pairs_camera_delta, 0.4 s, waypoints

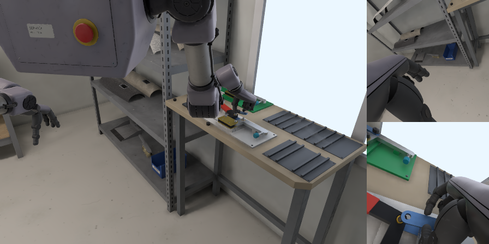R 261 -41 1247, -3 85 52, 94 -16 31, 9, tips 15 28 109, 22 59 111, 5 45 63, -12 43 56, -28 40 51. L -480 37 981, 0 87 49, -15 48 -86, 96, tips 15 12 123, 26 -105 124, 5 -106 125, -16 -106 122, -40 -102 103. Base. Camera 628, 0 -87 -49

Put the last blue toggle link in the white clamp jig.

R: position x=-3 y=-1 z=+2 rotation rx=+0.1 ry=+0.0 rz=+0.0 grip=-9 thumb thumb_x=+4 thumb_y=+12 thumb_z=-5 index index_x=-1 index_y=-11 index_z=-6 middle middle_x=+0 middle_y=+0 middle_z=-1 ring ring_x=+0 ring_y=-1 ring_z=+1 little little_x=+0 little_y=-1 little_z=+1 | L: position x=+0 y=+0 z=+0 rotation rx=+0.4 ry=+0.5 rz=+0.1 | base forward=+0 left=+0 turn_left=+0.0
